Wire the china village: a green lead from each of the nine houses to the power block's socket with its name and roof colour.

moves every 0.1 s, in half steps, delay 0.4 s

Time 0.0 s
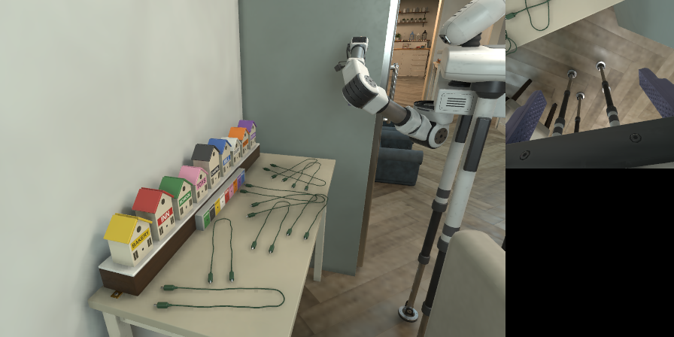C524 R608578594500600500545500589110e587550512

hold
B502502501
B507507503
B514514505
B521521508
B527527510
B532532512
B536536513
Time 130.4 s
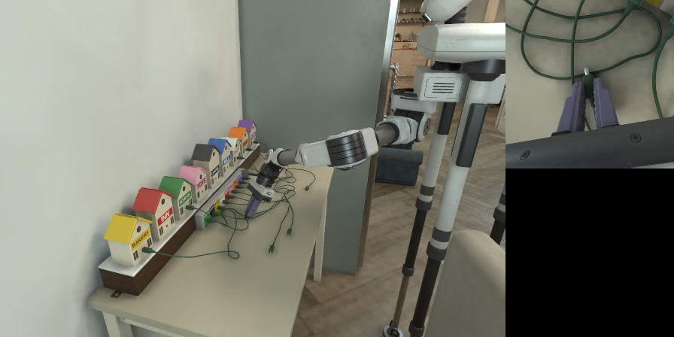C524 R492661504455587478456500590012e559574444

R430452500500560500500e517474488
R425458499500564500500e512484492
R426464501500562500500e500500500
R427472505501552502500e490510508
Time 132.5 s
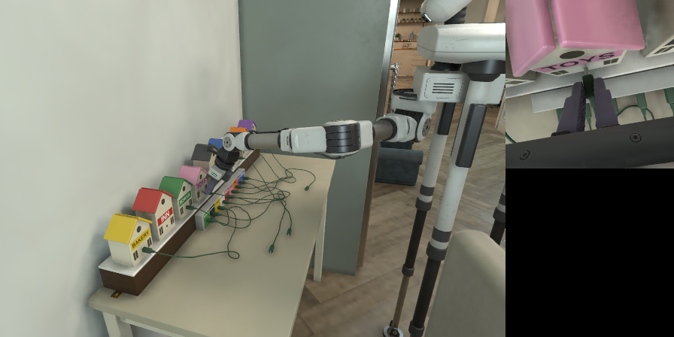C524 R456638507454587515532500595012e556569449

R479502507
hold
hold
R491504505
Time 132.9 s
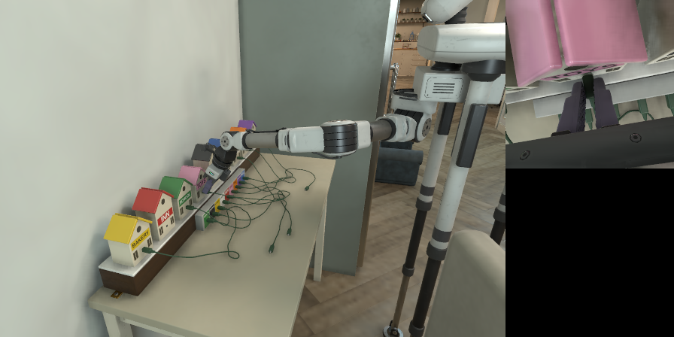C524 R454638508454587515532500595012e555570450

R501504502e507492491
R503504501
R503502501
hold
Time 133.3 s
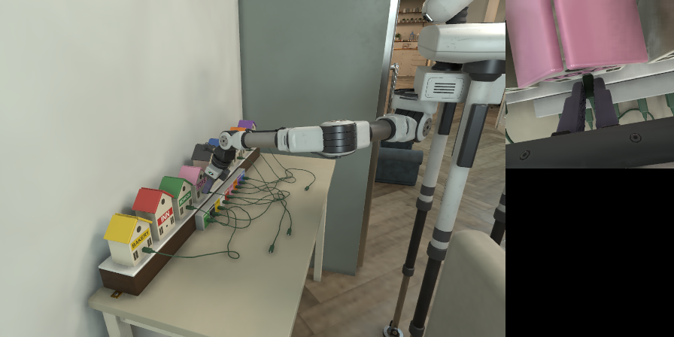C524 R454638507455588515532500595012e555570450

hold
R503502501500500500516
hold
hold
hold
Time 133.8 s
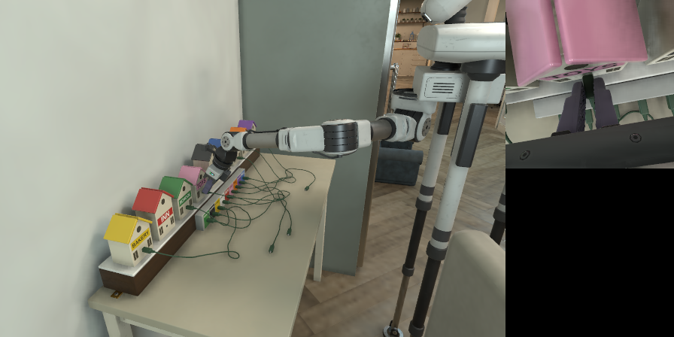C524 R454638508452586516532500595012e555569449

hold
hold
R508490497
R523472492502498499500
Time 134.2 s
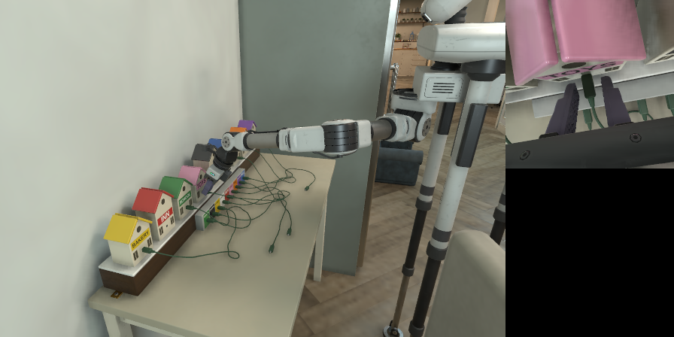C524 R454638508452586516532500595028e555569449

R545464484502488499500
R566474476502474499500e538452465
R579492472500458500500e540450469
R590512468500444500500e534462475
R594524466501436502500e527476480
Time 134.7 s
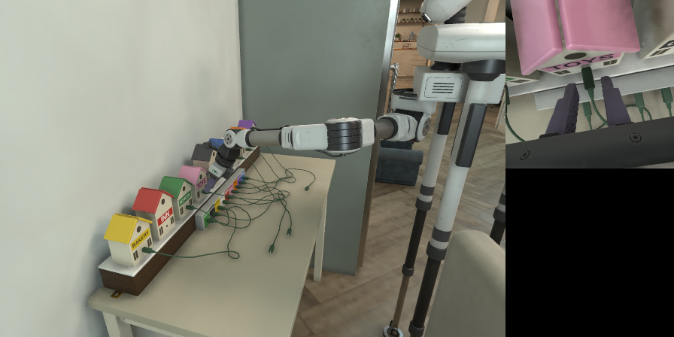C524 R458634506452586515530500595028e557567447

R596528466501434502500e519486487
R598530465500432500500e510496492
R598528465498432501500e503502497
R599528467498434501500e499508498
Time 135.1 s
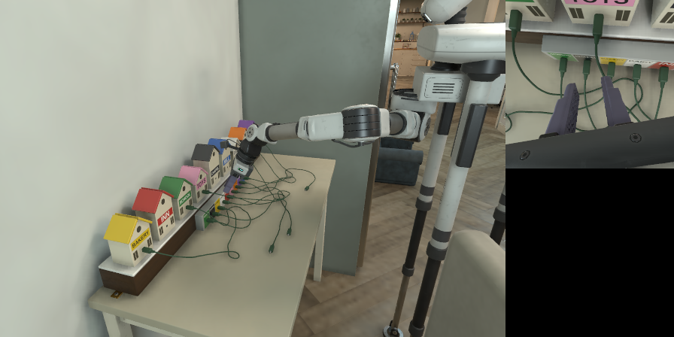C524 R478634499449586495490499599028e567556439

R600530466498434501500e497514499
R601530468498432501500e495522498
R603532467497432499500e496528495
R597538467499438498500e500532494
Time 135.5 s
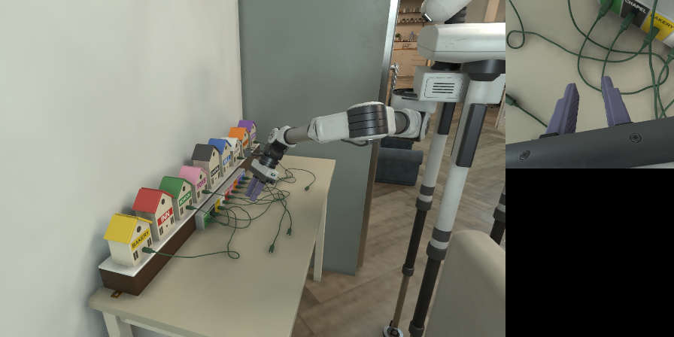C524 R500640492456585471443499582028e569556437

R582544468497446499500e502536489
R558544471497460499500e500536494
R529544479499478498500e503530490
R508532487e502520495
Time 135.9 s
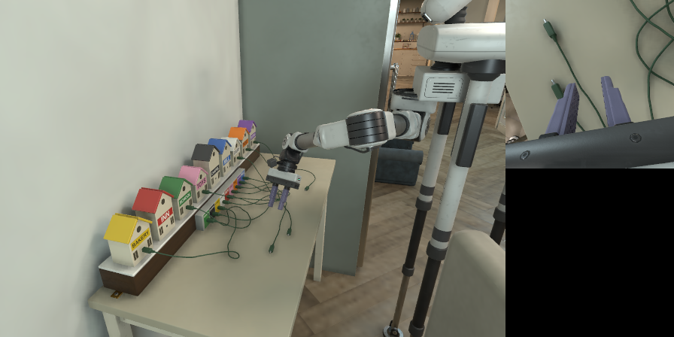C524 R519646485472584454414499551028e569560436

Re501508497
R500502500500500500500
hold
hold
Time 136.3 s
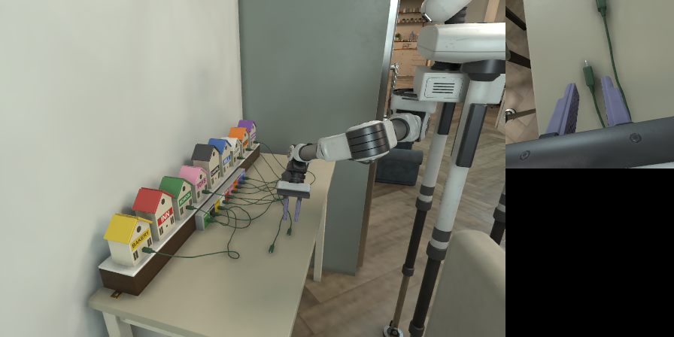C524 R529655480484584448404500528028e569567434

R496514489500500500495
R493526479498498501500
R493528479
R498526488
R498516494
